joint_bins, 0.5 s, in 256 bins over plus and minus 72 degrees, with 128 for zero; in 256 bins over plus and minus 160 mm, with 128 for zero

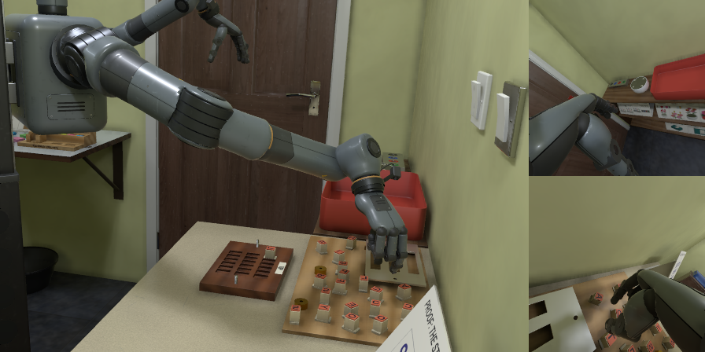R joints 25 72 -41 77 44 -86 116, 507 -634 76, 0 0 -100, -23 -97 0, 13, tips 17 26 124, 25 67 125, 6 43 75, -13 40 66. L joints 66 60 -37 116 62 -98 60, 588 148 414, 0 0 -100, -100 0 0, 96, tips 17 13 122, 29 -106 123, 6 -107 125, -18 -107 121. Torso joints 671. Camera -250 -1318 506, 54 80 -26, 83 -55 5

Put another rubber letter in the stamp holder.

141 117 124 100 127 130 121 35 128 128 128 128 128 128 128 128 128 128 128 128 128 128 128 128 128 128 128 255 128 128 128 128 128 128 128 128 128 128 128 128 128
